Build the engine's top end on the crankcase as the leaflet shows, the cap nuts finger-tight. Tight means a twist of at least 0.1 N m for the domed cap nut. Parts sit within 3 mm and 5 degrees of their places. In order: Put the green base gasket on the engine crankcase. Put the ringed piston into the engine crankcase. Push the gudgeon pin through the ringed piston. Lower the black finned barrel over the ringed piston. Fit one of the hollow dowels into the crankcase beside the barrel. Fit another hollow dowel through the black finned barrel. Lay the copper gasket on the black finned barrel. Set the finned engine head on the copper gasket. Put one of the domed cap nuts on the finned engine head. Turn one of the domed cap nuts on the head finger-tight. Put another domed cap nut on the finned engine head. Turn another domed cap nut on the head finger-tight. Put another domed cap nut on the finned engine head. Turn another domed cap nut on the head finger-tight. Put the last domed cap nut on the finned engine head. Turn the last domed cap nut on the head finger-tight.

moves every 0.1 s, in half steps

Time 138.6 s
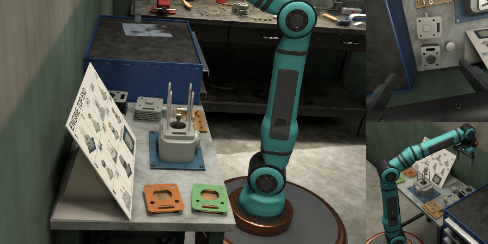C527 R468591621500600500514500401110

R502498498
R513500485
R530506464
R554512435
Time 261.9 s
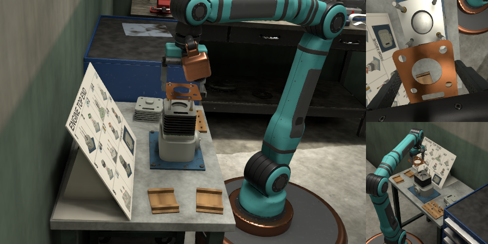C527 R510619539500600499600500510096

R501512616502504500497
R499534580502504500497
R498536542502502500497
R499524518502500500497
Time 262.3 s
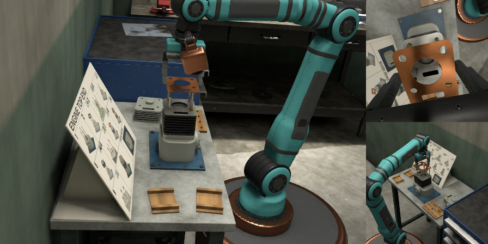C527 R510623555500600499600500507096

R500508506502500500497
R502500502500500502497
R502498500500500502497
hold
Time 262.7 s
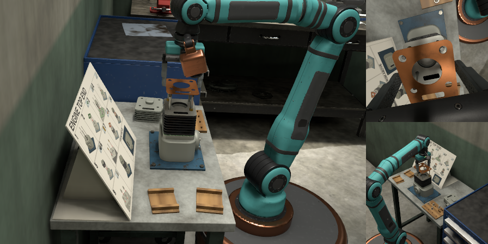C527 R509624556500600500600500507096

R502498500500500500497
R500498500500500500497
hold
R500498500
R502498498500500500497
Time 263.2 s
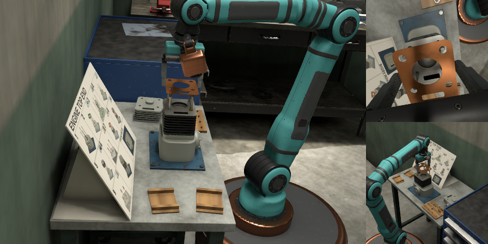C527 R509624556500600500600500507096

R502498498500500500497
R502498500500500500497
R502498502500500500497
R502498502500500500497
R502500500500500500497
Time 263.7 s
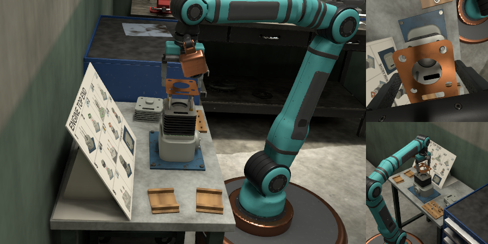C527 R509624556500600500600500507096

R502510502500500500497
R502524502500500500497
R502542502500500500497
R502556502500500500497
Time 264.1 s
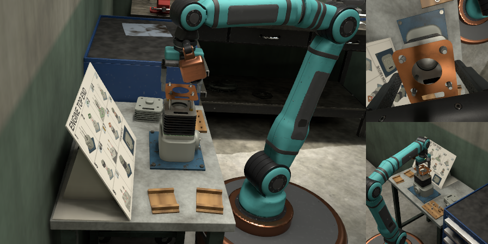C527 R509630556500600500600500507096

R502558500500500500497
R504550502500500500497
R502530500498500500497
R502512502498500500497
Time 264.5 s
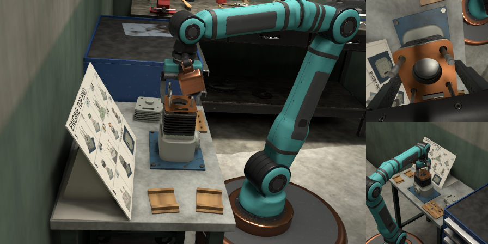C527 R509638556500600500600500507096

R502500500
hold
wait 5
R504498500500500502497
R504498500500500502497
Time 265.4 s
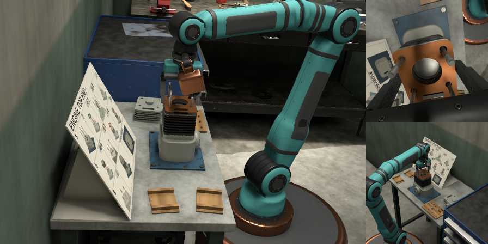C527 R509638556500600500600500507096

R504498502500500500497
R502498502500500500497
hold
hold
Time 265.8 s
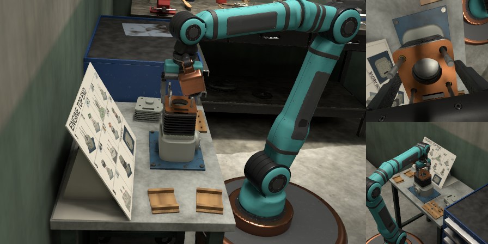C527 R510638556500600500600500507096

R502496500500500500497
R502496500500500500497
R502498500500500500497
R502498500500500500497
R502498502500500500497
R502498500500500500497
R502498500500500500497
R500500500500500500497
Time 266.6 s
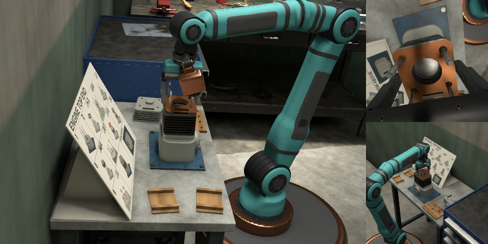C527 R510638556500600500600500507096

R500504500500500500497
R502506500500500500497
R502506500500500500497
R502504502500500500497
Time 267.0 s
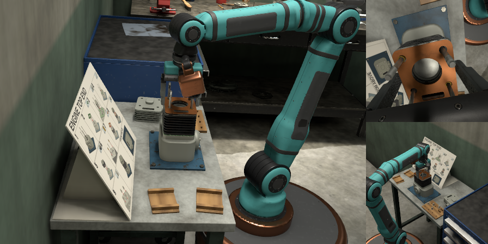C527 R510640556500600500600500507096

R502502502500500500497
R502500500500500500497
R502498500500500500497
hold
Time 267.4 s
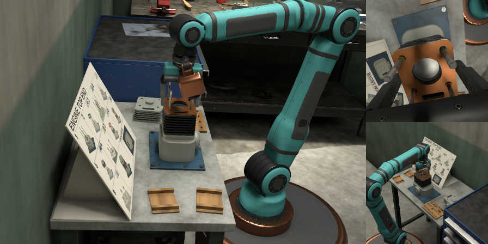C527 R510640556500600500600500507096

hold
R502498500500500500512
hold
hold
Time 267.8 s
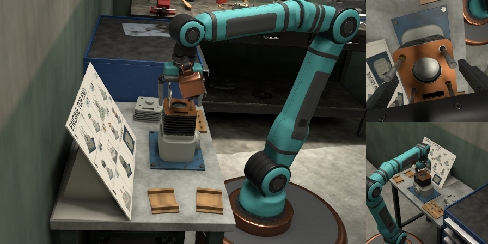C527 R510640556500600500600500507108

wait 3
R502474502
R502446502
R502416502498500502500
R498400504496500508500
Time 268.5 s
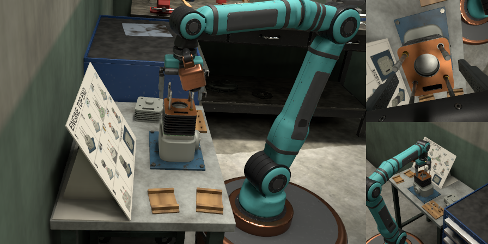C527 R510632556500600500600500507108

R489396523491502523500
R481400543486502541500
R468428568485504557500
R459456587488504565500
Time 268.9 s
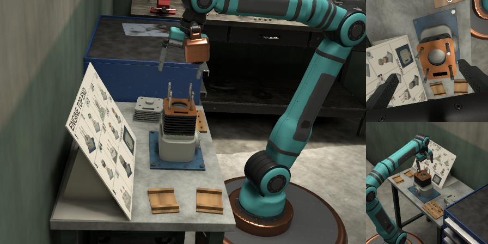C527 R506615562479598493598521505108

R452492603496506562500
R450516611501506554500
R451540617508508536500
R451558617513510519500
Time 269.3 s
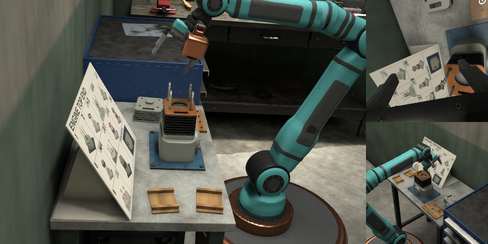C527 R497616581449585492586552502108

R451572615514512507500
R452580609514510501500
R460588601511510485500
R467594590508508467500
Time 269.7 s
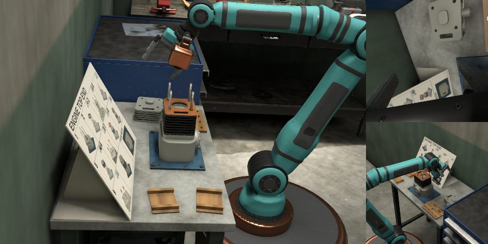C527 R489629601448585502585552501108

R475598578503506450500
R480596565498504438500
R487598553494504436500
R491596543492504440500
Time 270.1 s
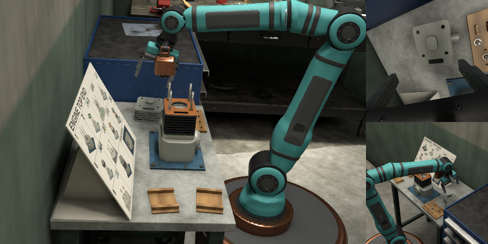C527 R485647613479598503598521498108

R498586528493502456500
R501568516496502474500
R502538506
R502516502500500496500
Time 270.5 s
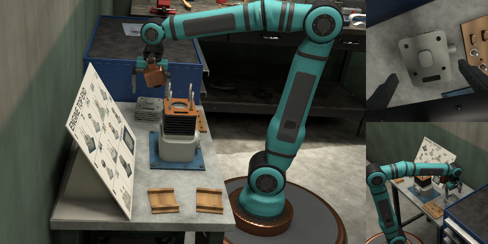C527 R484660617499600500600501496108

hold
hold
hold
R502516500
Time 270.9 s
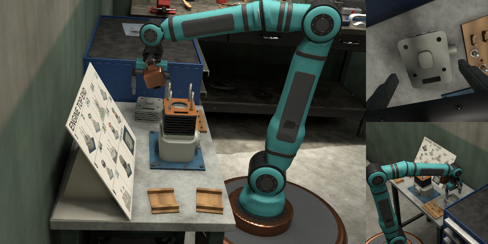C527 R484660617500600500600500497108

R502536498
R502546498
R500542498500502500500
R502534500
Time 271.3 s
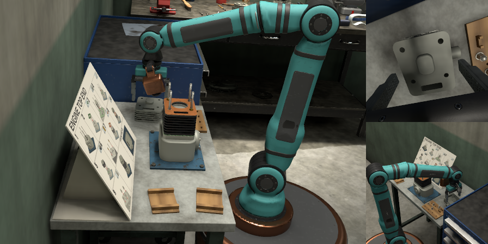C527 R484668617500600500600500497108

R502528500
R502516500
hold
hold
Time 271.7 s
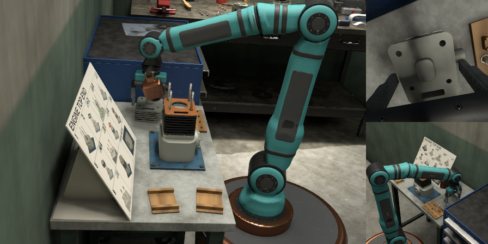C527 R484672617500600500600500496108

hold
R502498500500500500460
R502498500500500500460
R502498500500500500460
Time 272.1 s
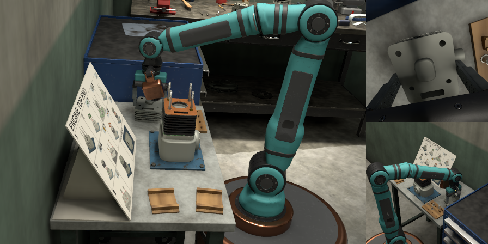C527 R484672617500600500600500496096

R502498500500500500490
R502484500500500500490
R502462500500500500490
R504426494500498500500
R507392486
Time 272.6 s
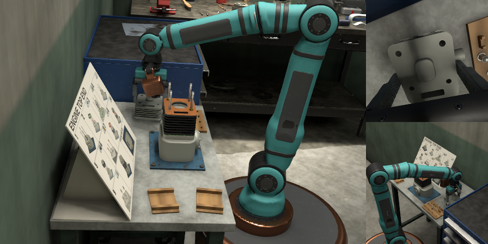C527 R484667617501600499600499496096

R510364473
R516358463502498502500
R519360451500496502500
R523370441500494502500
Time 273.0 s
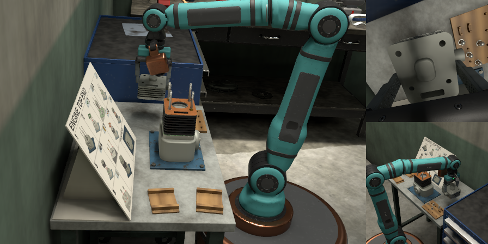C527 R486644611500600500600500498096

R528376430
R531382422500494500500
R535388412
R538396406500494500500
